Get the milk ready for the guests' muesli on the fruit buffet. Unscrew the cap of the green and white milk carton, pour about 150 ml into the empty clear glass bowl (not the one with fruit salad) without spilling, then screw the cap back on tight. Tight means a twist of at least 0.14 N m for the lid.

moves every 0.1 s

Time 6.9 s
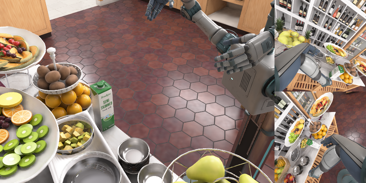C538 R526592499488547413422550537093t515490622i521603619m504605623r487605619l472601598e577623582 L569593415422545544547494588093t515510622i521397619m504395623r487394619l472398598e652626359

hold
L491505502501501501500
L477511504501503502500
L463519507502505503500
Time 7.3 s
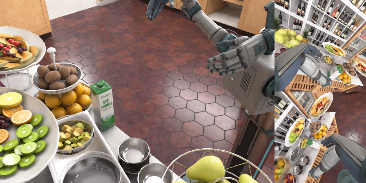C538 R527592499488547413422550537093t515490622i521603619m504605623r487605619l472601598e577623582 L562596416423543547550494587093t515510622i521397619m504395623r487394619l472398598e651626359

L455524508503506504500
L453526509503506505500
L454528509502506504500
L455529509502505504500
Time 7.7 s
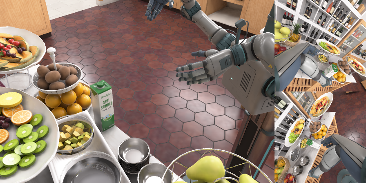C538 R526592499488547413422550537093t515490622i521603619m504605623r487605619l472601598e577623582 L542607421425537555558494582093t515510622i521397619m504395623r487394619l472398598e644629358

L454529509502505504500
L453530509503505504500
L454530508503505504500
L455531508502505504500e471512503
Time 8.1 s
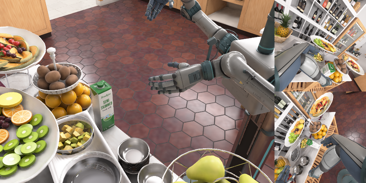C538 R526592499488547413422550538093t515490622i521603619m504605623r487605619l472601598e577623582 L522619425428531562564495576093t515510622i521397619m504395623r487394619l472398598e634631358

L455532509502505504500
L455532509503505505500
L455532509503505505500
L455533510502505504500
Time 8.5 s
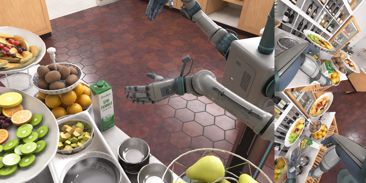C538 R526592499488547413422550538093t515490622i521603619m504605623r487605619l472601598e577623582 L503633429432524569571496571093t515510622i521397619m504395623r487394619l472398598e621637361

L456532510502506504500
L456532510503506505500
L456533510504506506500
L461532511503506505500e471530519
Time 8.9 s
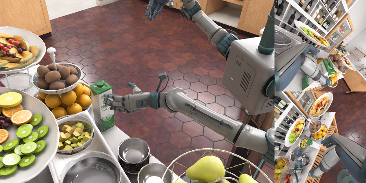C538 R526592499488547413422550538093t515490622i521603619m504605623r487605619l472601598e577623582 L484647434438516577578499563093t515510622i521397619m504395623r487394619l472398598e607646367

L468529511502504503500e477529518
L479520508501502502500e484520514
Le492508507
L499500499
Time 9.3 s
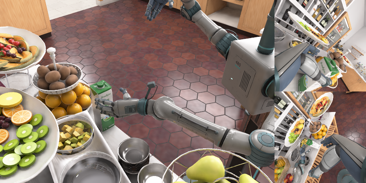C538 R526592499488547413422550537093t515490622i521603619m504605623r487605619l472601598e577623582 L477654437440514579580500560093t515510622i521397619m504395623r487394619l472398598e600654373

hold
hold
hold
hold
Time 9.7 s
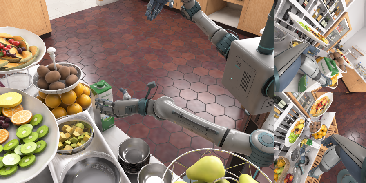C538 R526592499488547413422550537093t515490622i521603619m504605623r487605619l472601598e577623582 L477654437440514579579500561093t515510622i521397619m504395623r487394619l472398598e600654373

L499499500
hold
hold
L499502501t500499500i500501500m500501500r500501500l500501500
